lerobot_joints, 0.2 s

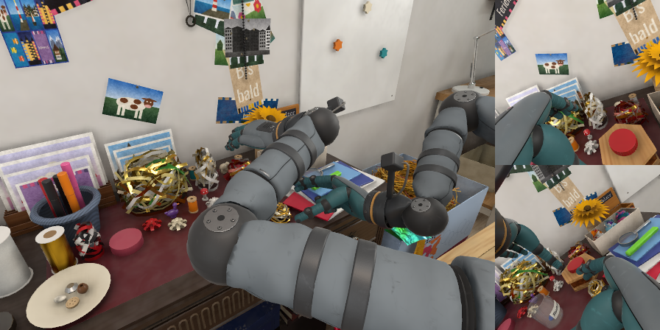R joints 95 8 -115 122 10 -95 -166, 449 100 124, 58 74 -33, 79 -62 0, 96, tips 15 -10 124, 24 104 125, 6 104 126, -10 40 66, -22 39 60. L joints 90 40 -81 108 -148 82 -90, 576 119 179, 46 -8 -89, -85 -31 -42, 96, tips 15 10 124, 21 -102 126, 4 -103 126, -12 -104 121, -28 -102 104. Torso joints 583. Camera 69 434 482, 77 -43 -48, -51 -86 -5
{"right_j1.pos": 95.2, "right_j2.pos": 7.7, "right_j3.pos": -115.1, "right_j4.pos": 122.4, "right_j5.pos": 9.7, "right_j6.pos": -94.7, "right_j7.pos": -166.2, "right_grip.pos": 100, "right_thumb_x.pos": 15.0, "right_thumb_y.pos": -10.3, "right_thumb_z.pos": 123.6, "right_index_x.pos": 23.7, "right_index_y.pos": 103.6, "right_index_z.pos": 124.8, "right_middle_x.pos": 6.2, "right_middle_y.pos": 103.7, "right_middle_z.pos": 125.5, "right_ring_x.pos": -10.0, "right_ring_y.pos": 40.1, "right_ring_z.pos": 66.0, "right_little_x.pos": -21.6, "right_little_y.pos": 38.8, "right_little_z.pos": 59.9, "left_j1.pos": 89.9, "left_j2.pos": 39.8, "left_j3.pos": -80.8, "left_j4.pos": 108.2, "left_j5.pos": -148.3, "left_j6.pos": 82.3, "left_j7.pos": -90.5, "left_grip.pos": 100, "left_thumb_x.pos": 15.3, "left_thumb_y.pos": 10.2, "left_thumb_z.pos": 123.6, "left_index_x.pos": 21.3, "left_index_y.pos": -101.8, "left_index_z.pos": 125.5, "left_middle_x.pos": 4.1, "left_middle_y.pos": -103.4, "left_middle_z.pos": 125.5, "left_ring_x.pos": -12.3, "left_ring_y.pos": -104.0, "left_ring_z.pos": 121.4, "left_little_x.pos": -28.2, "left_little_y.pos": -102.1, "left_little_z.pos": 103.5, "t1.pos": 583.2}

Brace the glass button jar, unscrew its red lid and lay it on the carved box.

{"done": true}
